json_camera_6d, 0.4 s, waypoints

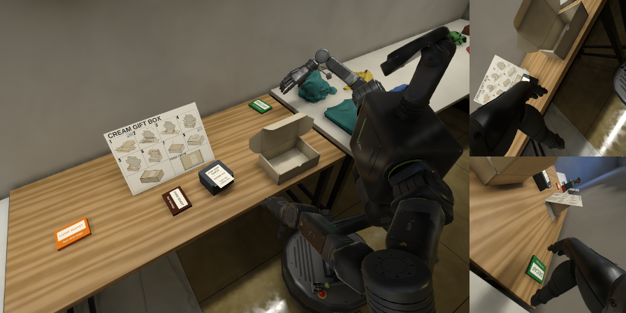R 314 -373 1409, -25 38 89, -82 41 -40, 96, tips 15 -12 123, 21 103 125, 4 106 125, -13 106 122, -28 104 102. L 145 225 910, -20 69 69, 16 72 -68, 96, tips 15 12 123, 21 -104 125, 4 -106 125, -12 -107 121, -28 -104 102. Base. Camera 943, -4 -69 -72
{"right": {"position": [0.314, -0.373, 1.409], "rotation": [0.515, 0.832, -0.207, -0.820, 0.407, -0.401], "gripper": 0.096, "thumb": [0.015, -0.012, 0.123], "index": [0.021, 0.103, 0.125], "middle": [0.004, 0.106, 0.125], "ring": [-0.013, 0.106, 0.122], "little": [-0.028, 0.104, 0.102]}, "left": {"position": [0.145, 0.225, 0.910], "rotation": [0.968, 0.023, 0.250, 0.157, 0.720, -0.676], "gripper": 0.096, "thumb": [0.015, 0.012, 0.123], "index": [0.021, -0.104, 0.125], "middle": [0.004, -0.106, 0.125], "ring": [-0.012, -0.107, 0.121], "little": [-0.028, -0.104, 0.102]}, "base": [0.000, 0.000, 0.000]}

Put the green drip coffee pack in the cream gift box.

{"right": {"position": [0.313, -0.373, 1.407], "rotation": [0.514, 0.833, -0.205, -0.820, 0.407, -0.402], "gripper": 0.096, "thumb": [0.015, -0.013, 0.123], "index": [0.021, 0.106, 0.124], "middle": [0.004, 0.106, 0.125], "ring": [-0.013, 0.107, 0.121], "little": [-0.028, 0.104, 0.102]}, "left": {"position": [0.144, 0.226, 0.909], "rotation": [0.968, 0.022, 0.250, 0.158, 0.721, -0.675], "gripper": 0.096, "thumb": [0.015, 0.012, 0.123], "index": [0.021, -0.106, 0.124], "middle": [0.004, -0.107, 0.125], "ring": [-0.012, -0.107, 0.121], "little": [-0.028, -0.104, 0.102]}, "base": [0.006, -0.011, 0.067]}
